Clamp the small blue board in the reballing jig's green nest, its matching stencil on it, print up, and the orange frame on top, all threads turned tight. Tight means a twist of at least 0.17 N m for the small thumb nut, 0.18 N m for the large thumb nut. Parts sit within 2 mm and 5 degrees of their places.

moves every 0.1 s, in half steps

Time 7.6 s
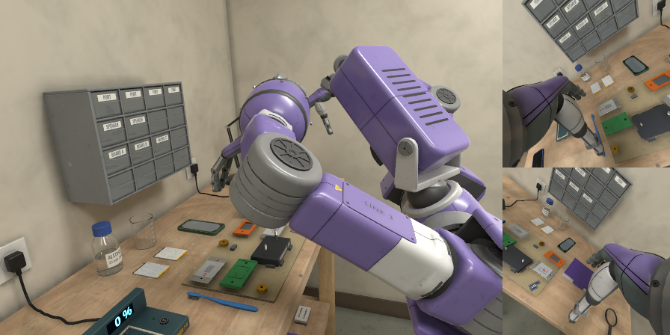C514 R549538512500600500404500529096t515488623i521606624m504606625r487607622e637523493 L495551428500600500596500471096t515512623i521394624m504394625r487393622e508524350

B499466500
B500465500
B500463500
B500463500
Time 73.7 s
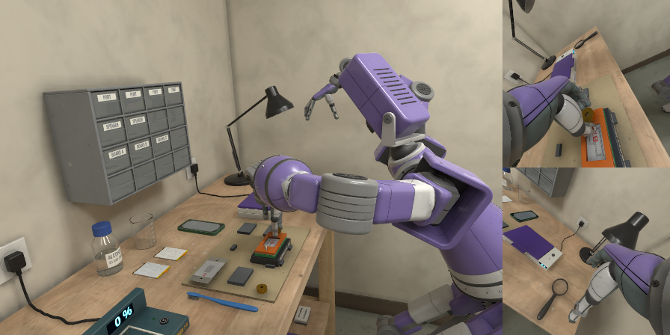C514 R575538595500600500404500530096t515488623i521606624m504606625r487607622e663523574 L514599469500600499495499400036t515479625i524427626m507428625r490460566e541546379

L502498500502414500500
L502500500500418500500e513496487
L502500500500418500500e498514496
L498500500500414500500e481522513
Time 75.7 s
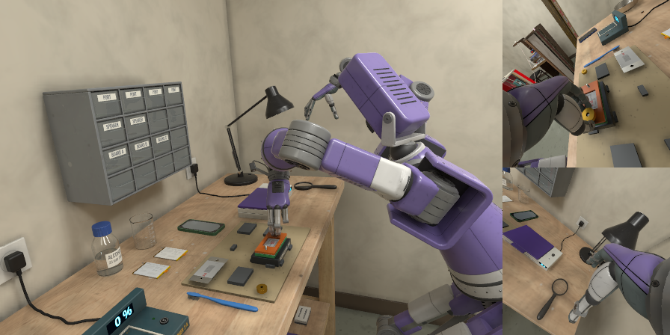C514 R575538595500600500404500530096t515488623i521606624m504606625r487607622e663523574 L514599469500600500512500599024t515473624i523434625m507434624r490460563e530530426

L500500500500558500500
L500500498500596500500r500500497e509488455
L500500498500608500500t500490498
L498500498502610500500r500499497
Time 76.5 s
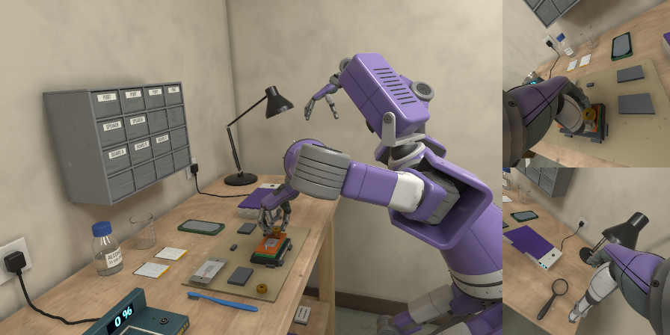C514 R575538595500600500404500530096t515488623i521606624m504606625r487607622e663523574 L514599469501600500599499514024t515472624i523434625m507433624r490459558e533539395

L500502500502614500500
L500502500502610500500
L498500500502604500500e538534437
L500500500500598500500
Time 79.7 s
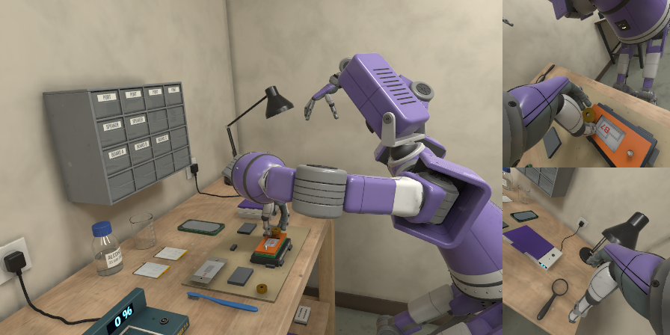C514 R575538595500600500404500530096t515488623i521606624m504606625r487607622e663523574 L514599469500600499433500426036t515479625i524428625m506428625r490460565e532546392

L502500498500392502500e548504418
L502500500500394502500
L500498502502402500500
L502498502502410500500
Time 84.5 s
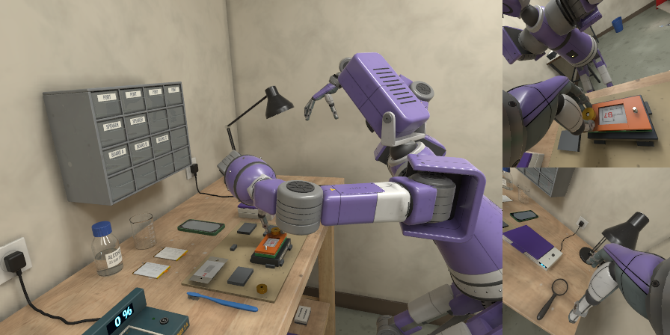C514 R575538595500600500404500530096t515488623i521606624m504606625r487607622e663523574 L514599469501600501400501498023t514472624i524434625m506435624r490458556e523557412

L502500500498612502500e505428566
L502500498498612502500t501491498i499504499r500499500e512422559
L500500498498612504500t500496500i500502500m500501500e517430543
L500500498498608504500t499500500i500499500m500499500r500501500e516446529
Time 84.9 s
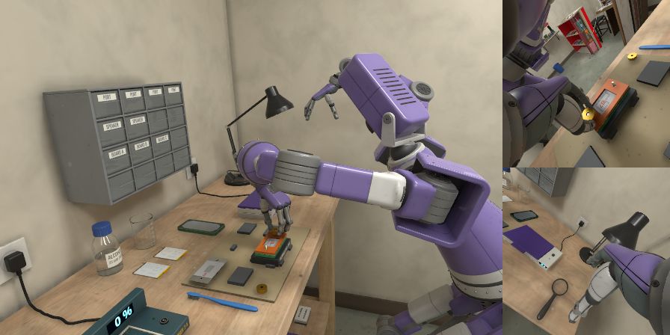C514 R575538595500600500404500530096t515488623i521606624m504606625r487607622e663523573 L514599469501600501438500579023t515473624i524434625m506435625r490457556e525543424

L500500498498538502500t499501500i500499500m500499500r500501500
L498500498498450500500t499502500i500498500m500498500e500502496
L498500498498400500500t499502500i500498500m500497500
L500500498498386500500t500504500i500496500m500495500e500506464
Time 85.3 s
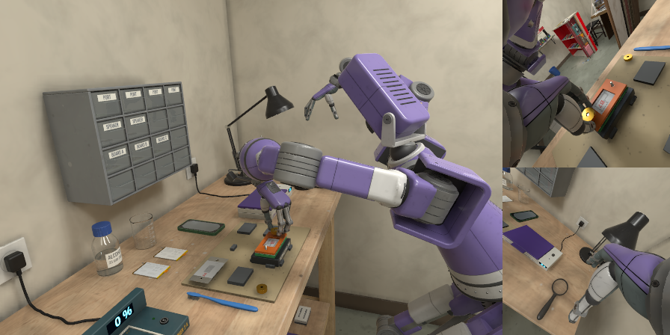C514 R575538595500600500404500530096t515488623i521606624m504606625r487607622e663523573 L514599469500600500427500568028t514475624i524432625m506432625r490458556e526541424

L500500498500388500500m500497500
L500498500500388502500m500498500r500501504e508500435
L500500498500388500500i500499500r500501505
L500500498500388500500m500499501r500500506e513526405
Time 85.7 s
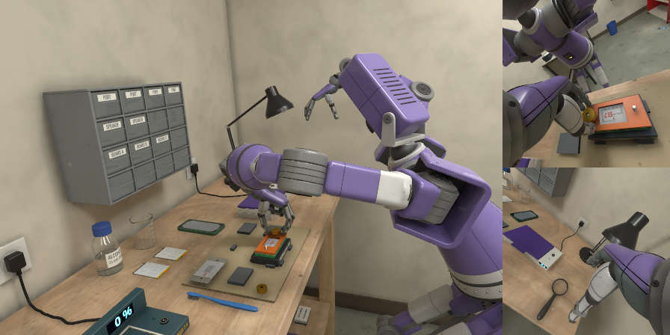C514 R575538595500600500404500530096t515488623i521606624m504606625r487607622e663523573 L514599469500600499400500493034t514478624i524429625m506429625r490459559e527542411

L500500498502386500500r500501506
L500500498502386500500t501500500m500499500e533524395
L500498500500388502500r500501503
L500498500500386502500
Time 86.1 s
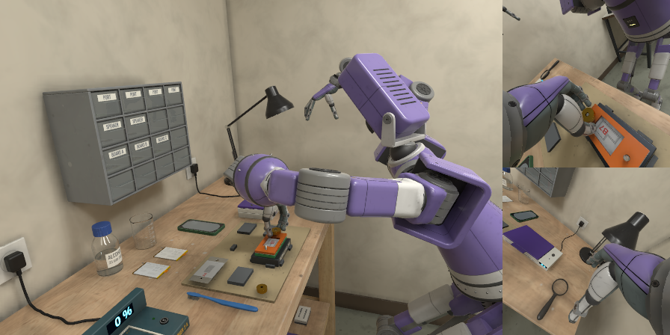C514 R575538595500600500404500530096t515488623i521606624m504606625r487607622e663523573 L514600469500600499440499420035t515478624i524428625m506428625r490460565e533546390

L500500500502394502500e547504425
L502500500502398502500
L502498500502408500500
L502498500502414500500
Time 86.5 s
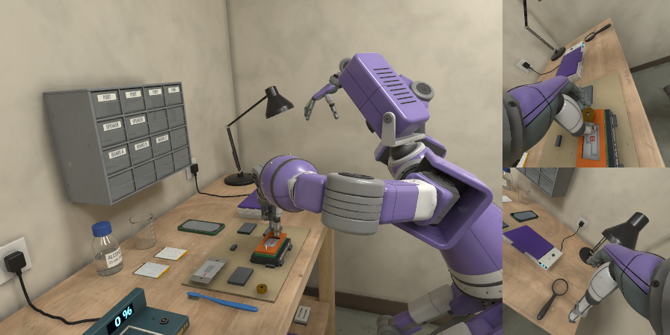C514 R575538595500600500404500530096t515488623i521606624m504606625r487607622e663523574 L514599469500600499510499400035t515478624i524428625m506428625r490460566e542545377

L502500500500418500500e515492487
L502500502500416500500e498512498
L498500500500414500500e483524511
L496500500500410500500e472516526
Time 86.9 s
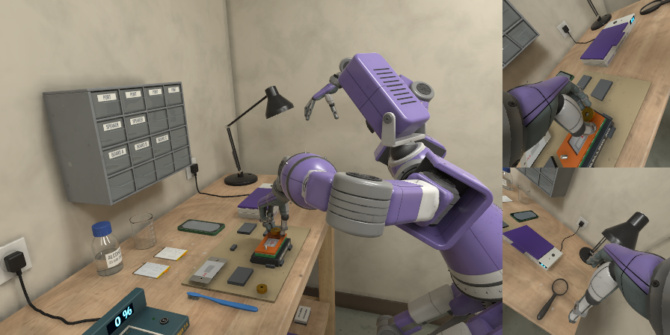C514 R575538595500600500404500530096t515488623i521606624m504606625r487607622e663523573 L514599469501600499565499424035t515478624i524428625m506428625r490460566e543546376

L498500502500400500500
L500500502500392502500
L500498502500386502500
L498500500498388500500e460458611
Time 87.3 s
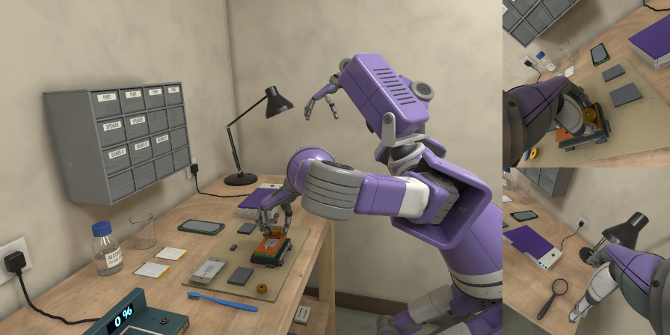C514 R576538595500600500404500530096t515488623i521606624m504606625r487607622e663523573 L514599469500600501600500491035t515478624i524428625m506428625r490460566e534542391

L498500500498386500500e470454618
L500500500498386500500t500496500i500504500m500503500
L502500500498384498500t500491500i500510500m500508500e485478601
L502500500498394498500t500489500i500511500m500511500e498470586
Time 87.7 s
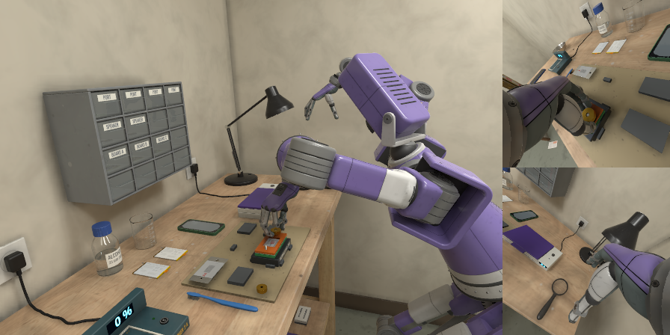C514 R576538595500600500404500530096t515488623i521606624m504606625r487607622e663523573 L514599469500600501573499568028t515475625i524432626m506431625r490460566e529535413

L500498500498438500500t500496499i499502499m500501500
L500500500498478500500t502493498i499501499m500500499r500499498
Lt503489497i498502498m500502498r500500497
Lt502490497r500500497
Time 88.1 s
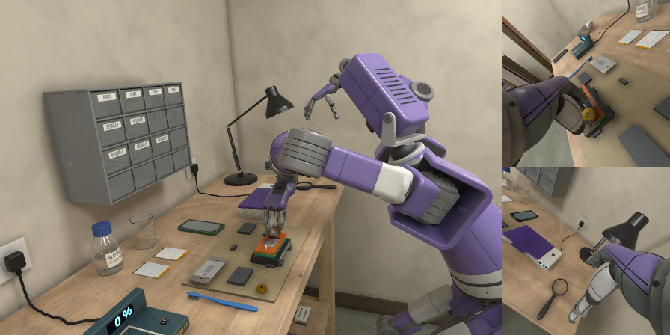C514 R576538595500600500404500530096t515488623i521606624m504606625r487607622e663523573 L514599469500600500551500586024t514473624i524434625m506433625r490459565e529533419

L500500500500510500500t502488497i499506499m500505499r500500497
L500500498500550500500r500500497
L498498498500592500500r500500497e512496435
L498500498502608500500r500500497
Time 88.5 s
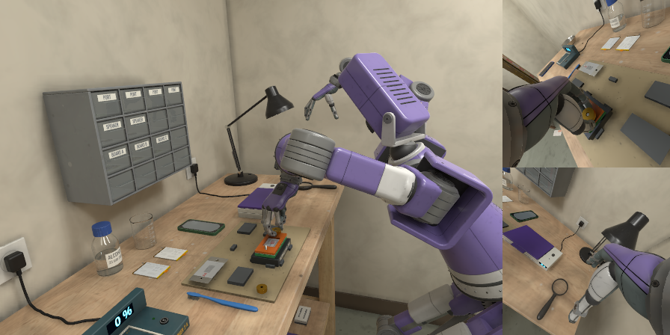C514 R576538595500600500404500530096t515488623i521606624m504606625r487607622e663523574 L514599469500600500577500563023t515473624i524435626m506435625r490460560e530533413

L500500500502614500500m500503499r500499497
L500500500500616500500e522548384
L500500500500614500500
L500500500500612500500r500499498
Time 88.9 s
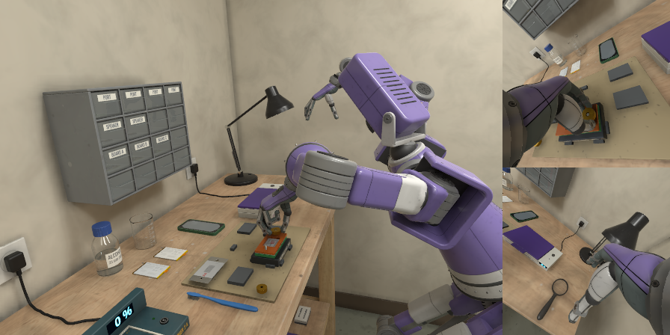C514 R575538595500600500404500530096t515488623i521606624m504606625r487607622e663523574 L514599469500600499599499484023t515472624i524435626m506434625r490459557e535541390

L500500500502610500500e544546413
L500500500502604500500
L500500500502596500500
L500500500500590500500
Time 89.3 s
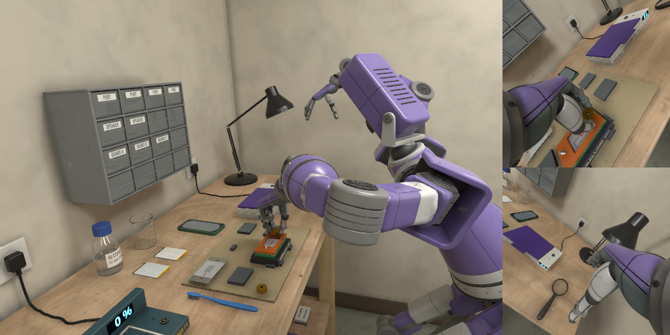C514 R575538595500600500404500530096t515488623i521606624m504606625r487607622e663523574 L514600469500600500561500421023t515472624i524434626m506434625r490458556e542549375

L500500500500590500500e500512496
L500500500500592500500
L500500502500598500500
L500500502500602500500t500489497r500499500e463514543
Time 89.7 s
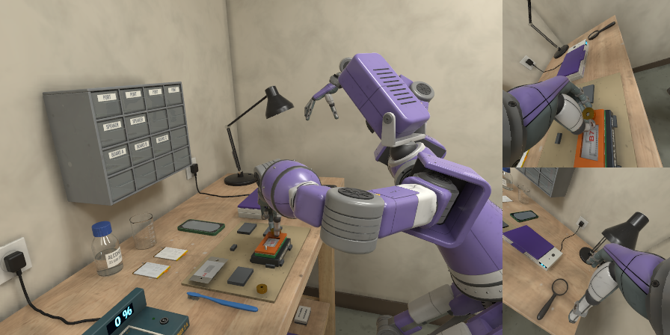C514 R576538595500600500404500530096t515488623i521606624m504606625r487607622e663523573 L514600469500600499497499400023t515472624i524434626m506434625r490458556e540553378

L502500500500606500500
L502500500500614500500e449510578
L502500502500614500500
L502500502500614500500e456502595
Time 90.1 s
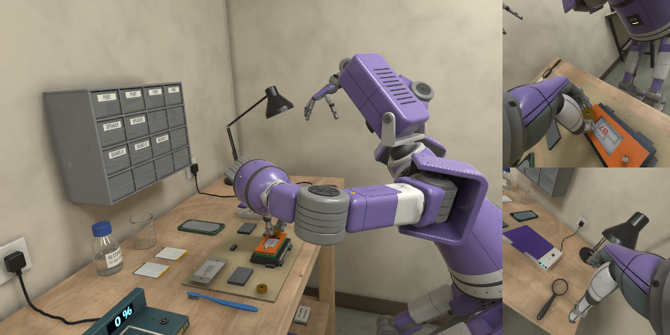C514 R575538595500600500404500530096t515488623i521606624m504606625r487607622e663523574 L514600469500600500434500425023t515472624i524434626m506434625r490457556e530555393

L502500500500614500500
L502500500498614502500e470494594
L502500500498614502500e482480589
L502500500498612502500e494454581
